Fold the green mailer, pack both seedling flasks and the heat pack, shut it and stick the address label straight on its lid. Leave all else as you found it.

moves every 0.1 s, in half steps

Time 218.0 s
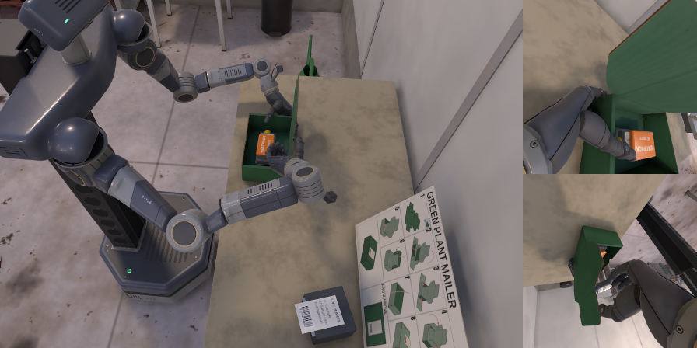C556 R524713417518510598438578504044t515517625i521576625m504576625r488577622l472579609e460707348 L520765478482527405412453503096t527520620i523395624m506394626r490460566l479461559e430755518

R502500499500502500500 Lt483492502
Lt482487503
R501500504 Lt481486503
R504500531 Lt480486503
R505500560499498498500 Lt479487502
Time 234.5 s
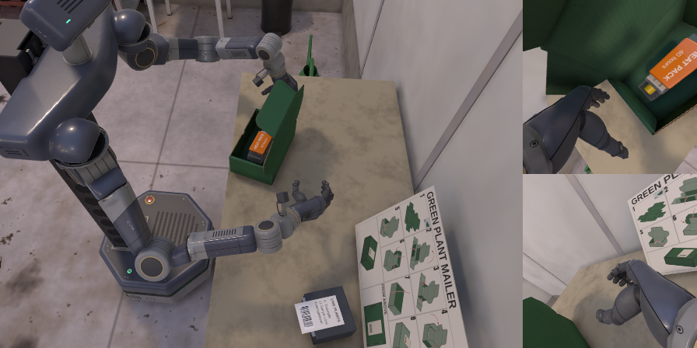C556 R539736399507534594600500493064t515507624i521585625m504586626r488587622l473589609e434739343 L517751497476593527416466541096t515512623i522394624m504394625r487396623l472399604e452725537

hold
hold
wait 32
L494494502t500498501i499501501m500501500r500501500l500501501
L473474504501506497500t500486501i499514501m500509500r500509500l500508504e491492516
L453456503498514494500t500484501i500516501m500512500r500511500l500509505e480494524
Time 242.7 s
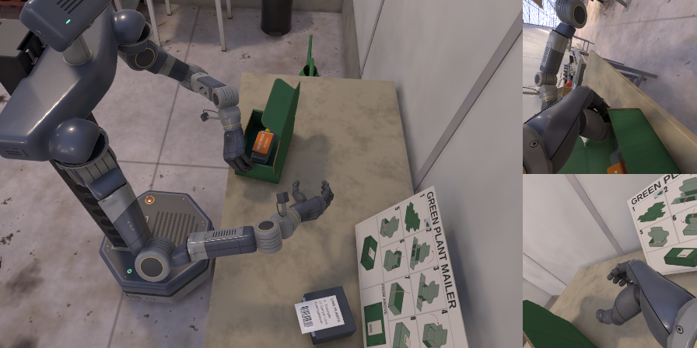C556 R539736399507534594600500493064t515507624i521585625m504586626r488587622l473589609e434739343 L489762433548587488525500597004t515464624i518446625m504445626r488445621l472449609e438748524

L520498486499482498500
L521498488500482500500
L522498490500482500500
L518498490499482498500
L514500493499486498500
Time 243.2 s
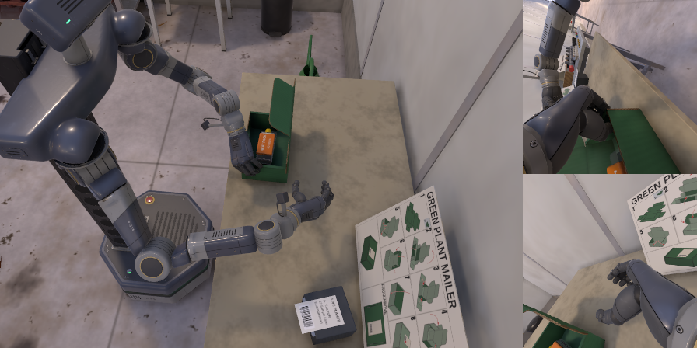C556 R539736399507534594600500493064t515507624i521585625m504586626r488587622l473589609e434739343 L495762430550587496508500600004t514464624i518446625m504445626r488445621l472449609e442749519

L507504495
L500506500
L497506502
hold
L498506501
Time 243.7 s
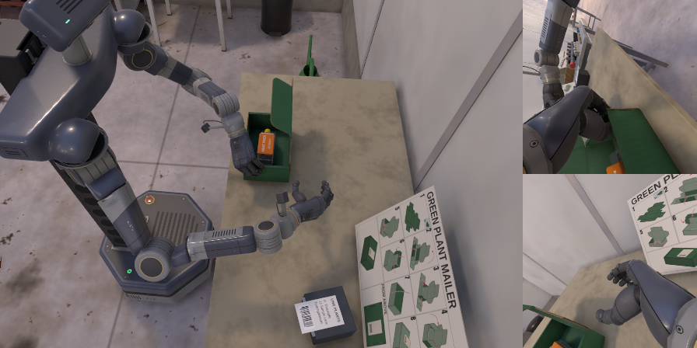C556 R539736399507534594600500493064t515507624i521585625m504586626r488587622l473589609e434739343 L496762429550586497506500600004t514464624i517446625m504445626r488445621l472449609e442749518

hold
R499500506
R503504529 L498510501t506467484i502520491m501512494r500503499
R509508556 L498514501
R511510570499498498500 L497516502
R508510565 L497516502i499518492
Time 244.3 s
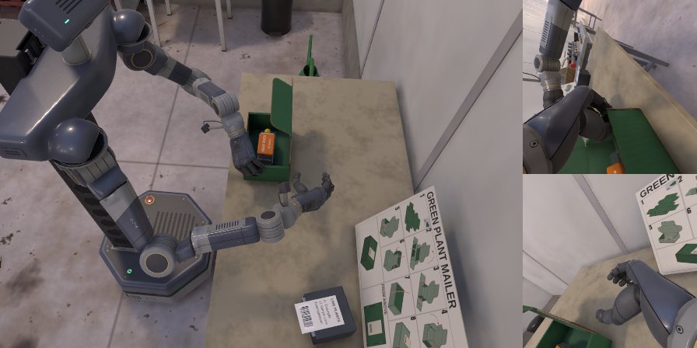C556 R541738409506534594600500494064t515507624i521585625m504586626r488587622l473589609e437740347 L496762429551586496506501600003t515464624i521446625m506446625r488445621l472449609e441749518

R485506535
R461500507e472514488 Li497518491m499510495
R450498498500500500500
R450498508
R453498520 Li501519491m500511495l502501500
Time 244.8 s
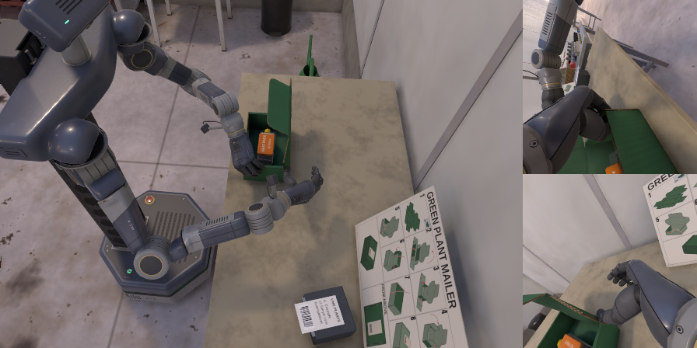C556 R532739414506534594600499494063t514508624i521585625m504586626r488587622l473589609e430744346 L496763429551586497506501600003t512464623i517446625m504445625r488445621l470449609e441749518

R457498529
R461500539t501497501
R469502540t502496501
R481502530 Li502520491l501501500
R493500514t503495500
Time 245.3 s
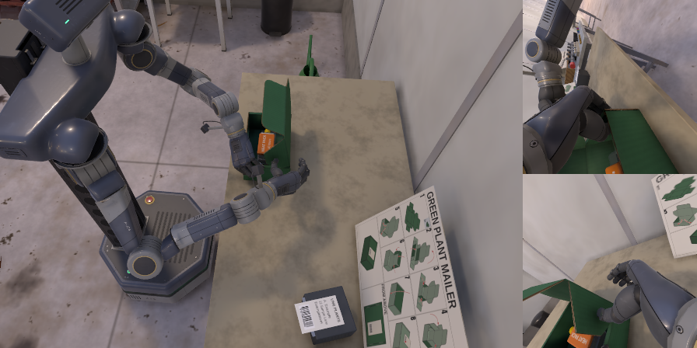C556 R523739422506534594600499494061t514510625i521585625m504586626r488587622l473589609e425748348 L496763429551586496506501600003t512464623i518446625m503445626r488445621l470449609e441749518

Rt503495500
Rt503495500
hold
Rt502495499 Li500519491m502511494l500501500
hold
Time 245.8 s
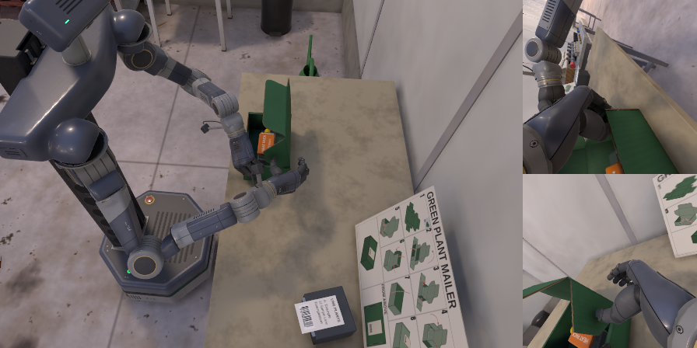C556 R523739422506534594600499494064t516507625i521585625m504586626r488587622l473589609e425748348 L496763429551586496506501600003t513464623i520446625m503445625r488445621l470450609e441749518

R499500506
R495502528e506496501 Li498517492l500499500
R492502549t500503500i500496500m500496500r500496500l500498500
R496502554t499506500i500495500m500495500r500495500l500497500 Li501520491r500502499
R498504547t499506501i500495500m500495500r500495500l499497500 Li503522489
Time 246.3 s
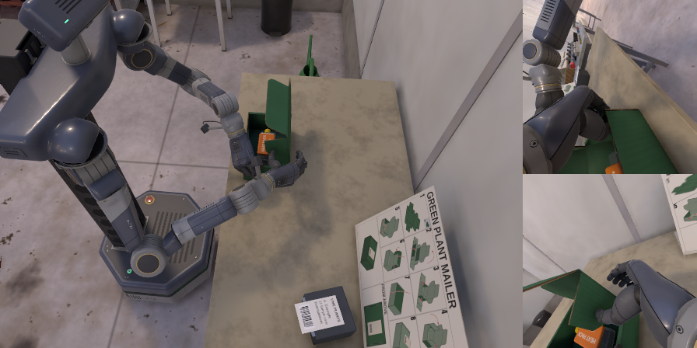C556 R522739430505534594600500495059t515508624i521582625m504583626r488584622l473586610e427748349 L496763429551586497506501600003t512464623i517446625m503445625r488445621l469449609e441749518

R501502533t500502501i499500500m500500499r500496500l499496500
R500502522t501509500i499496500m500498500r500494500l500493500 Li501520491l499501500
R500500517t501514498i500493499m500496499l500494500 Li499518492
R500500517t500507499i500496500m500498500
R502502513t500505500i500496500m500496500r500495500l500495500 Li498516493l499500500
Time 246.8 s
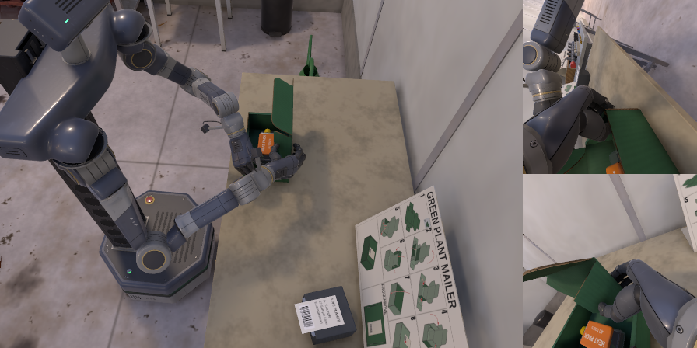C556 R522739436505534594600500494042t516520623i521575625m504579625r488577622l472578610e429748351 L496763429551586496506501600003t514464624i526446626m504446625r487444621l469449609e441749518

R502502511t500503500i500497500m500496500r500495500l500495500 Li494510496m501511495
R504500509m500496500r500495500l500495500 Li495511495l501500500
R504500509t500504500i500497500m500496500r500496500l500496500 Li498517492
R504502509i500497500r500497500
R504502509t500504500i500497500m500497500r500497500l500497500
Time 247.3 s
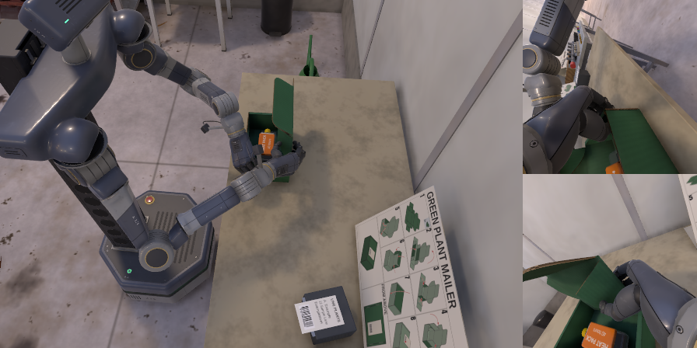C556 R523740439505534594600500494033t516524624i521571625m504573625r488569622l473571610e431747352 L496763429551586496506501600003t513464623i524446626m503445626r487444621l469449610e441749518

R505500507t500504500i500497500m500497500r500497500l500497500 Li496514494r500502499l502501499
R503500505i500497500m500497500r500497500l500497500
R502500503t500504500i500497500m500497500r500497500l500497500
R502500503t500505499i500497500m500497500r500497500l500497500 Li498517492l502502500
R503502505t500506499i500496500m500497500r500498499l500497500
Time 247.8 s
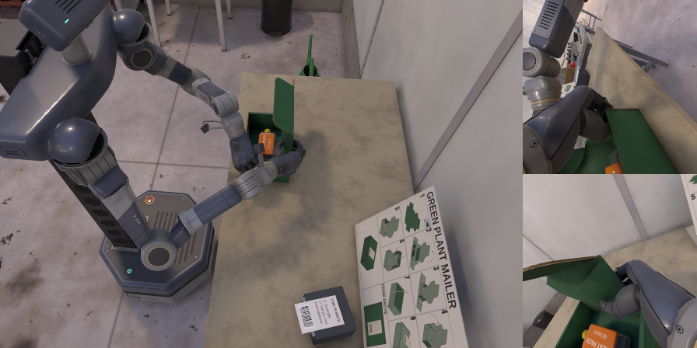C556 R524740440505534594600500494024t516528624i521566625m504568625r488566622l473567610e432747353 L496763429551586496506501600003t513464623i523445626m503445626r487444621l469449609e441749518

Rt500507498i500496499m500497499r500498499l500497500 Li497515493
R502500503t500508498i500495499m500497499 Li495511495r500501500l501500500
R502500503t500508498i500495499m500497500l500498500
Rt500508498i500495499 Li496515493l502500499
Rt500505499i500497499m500499500
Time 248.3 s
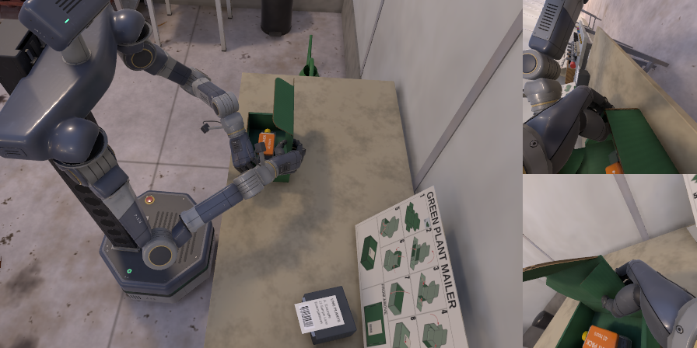C556 R525740441506534594600500494013t516535622i521562624m504564625r488564621l473563610e433747353 L496763429551586496506501600004t513463623i522445625m503445626r487444621l469449609e441749518

R499500498t500499500i500500499m500500499 Lt508468485i498517493m501512494r500502499l503502499
R498500497t500496500i500502500m500502499r500501500l500502500 Li499519492
R498500497t500497500m500502500
R498500497 Li497515493r500501500
R498500497t500501500 Li498516492
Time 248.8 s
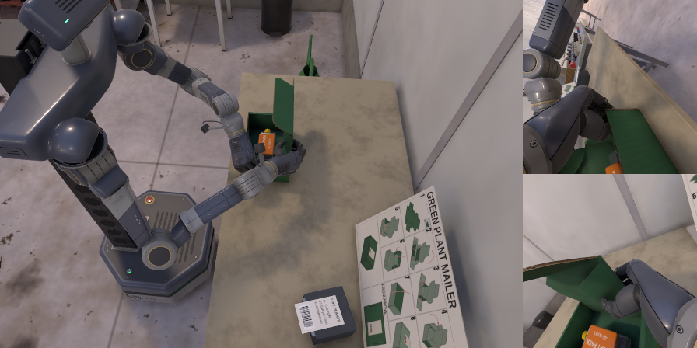C556 R525740440506534594600500494019t516530623i521564624m504565624r488565621l473565610e432747353 L496763429551586496506501600003t513464623i522445626m503445626r487444621l469449609e441749518

R498500497t500497500i500504500m500504500r500505500l500504500e500498493
R495500493t500488501i500513501m500510501r500511500l500514500e497498492 Li497515493r500502500
R495500489t499486501i500513501r500510500l500512500e493500493 Li495512495l502501500
R493500486t499487501i500507501m500506501l500508499
R493500486t499491500i500501500r500502500 Li497515494r501503499
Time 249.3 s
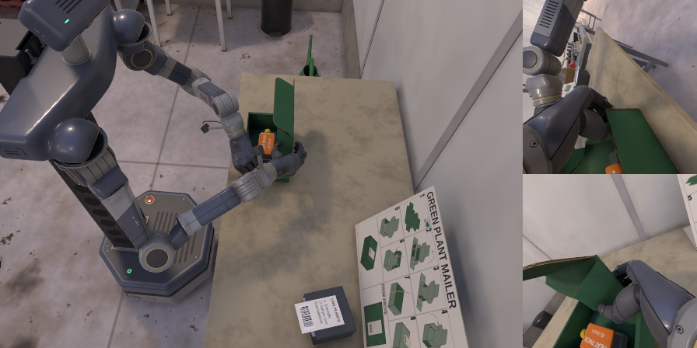C556 R523740438506534594600500494045t515516624i521577626m504575625r488576621l473578609e431747351 L496763429551586497506501600004t513463623i522445625m503445626r486444622l469449609e441749518

R494500485r500501500 Li498517493
R495500482t500494500i500503500m500505500r500505500l500504500
R493498478t500495500i500505500m500506500r500506500l500505500 Li496514494r500503499
R492498474 Li495511495
R493500468t500499500 Li495513495
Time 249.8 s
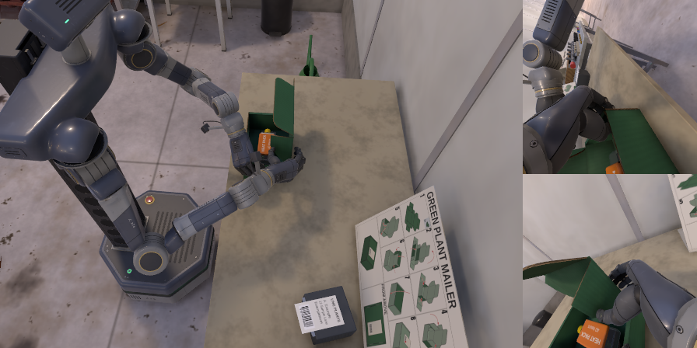C556 R522740433506534594600500494058t514507624i521580626m504581625r488581621l472583609e427748350 L496763429551586496506501600004t513464623i524445626m503445625r486444622l470450609e441749518

R494500463i500505500m500504500r500504500l501502501 Lt508468485i497516493
R493498454t501501501
R489496442l500502500e476500483
R488492421t500501500l499502499e470498477 Li496514494
R489490413500500500500e471498479
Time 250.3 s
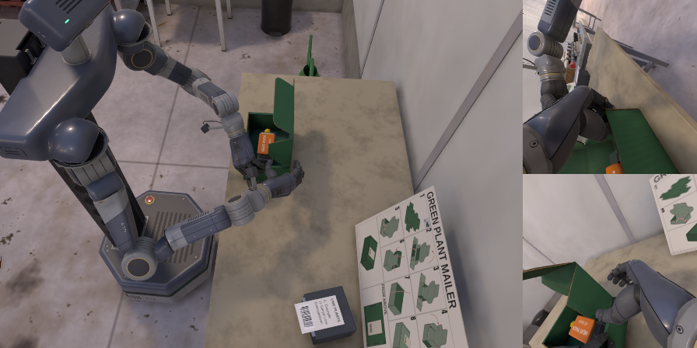C556 R519739417506534594600500494062t515508625i521585626m504585625r488585621l473586609e420749346 L496763429551586496506501600004t513464623i523445626m503445625r486444622l469450609e441749518

R494492441l500502500e483498485
R496498481 Li498517492
hold
hold
hold
